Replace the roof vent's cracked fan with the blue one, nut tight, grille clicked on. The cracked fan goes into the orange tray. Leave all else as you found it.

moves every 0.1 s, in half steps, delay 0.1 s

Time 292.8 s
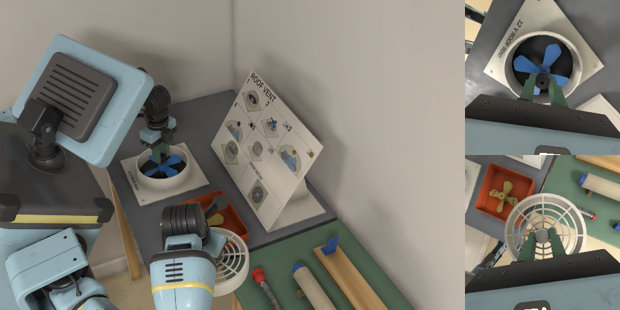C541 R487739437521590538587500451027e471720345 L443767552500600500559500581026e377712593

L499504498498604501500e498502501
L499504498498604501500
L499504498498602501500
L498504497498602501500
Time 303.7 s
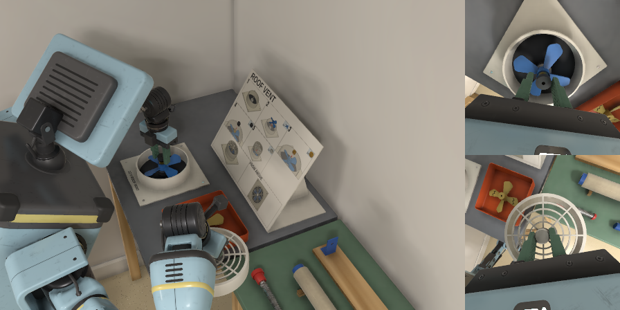C541 R487739437521590538587500451027e471720345 L442768552500600500586500449036e377716593

L500500500500392500500
L500500500500392500500
L500500500501392502500
L500500500501392502500e502492499
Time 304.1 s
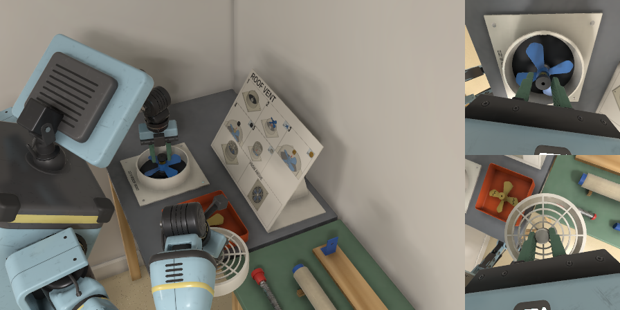C541 R487739437521590538587500451027e471720345 L442768552500600500598500519036e377715593

L500500500500392500500
L500500500502390499500
L499502498501390502500e499490498
L500500500501392502500
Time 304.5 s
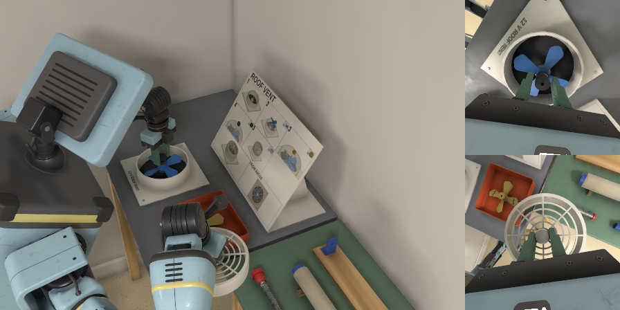C541 R487740437521590538587500451027e471719345 L442769552500600500543500590036e377714593

L500498500502392499500
L500500500502392499500
L500500500501392502500e502492499
L500500500501392502500
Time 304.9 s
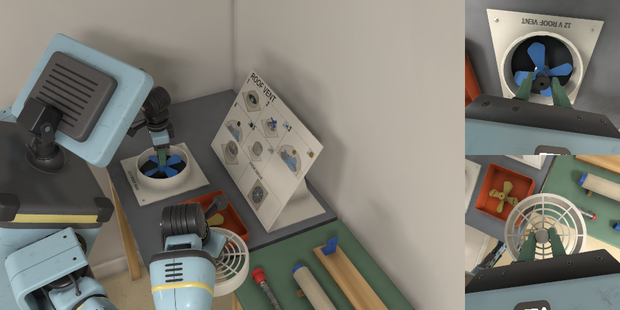C541 R487739437521590538587500451027e471720345 L442769552500600500462500592036e377712593

L500500500500392500500e500490497
L500502500500390500500
L500498500501390502500
L500498500501390502500e500486497
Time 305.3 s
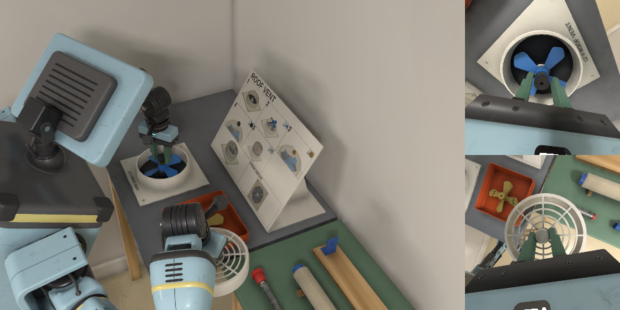C541 R487740437521590538587500451027e471719345 L442769552500600500410500544036e377710592

L500500500503392500500
L500500500502392499500
L500500500500394500500
L498500501500428500500e500490497
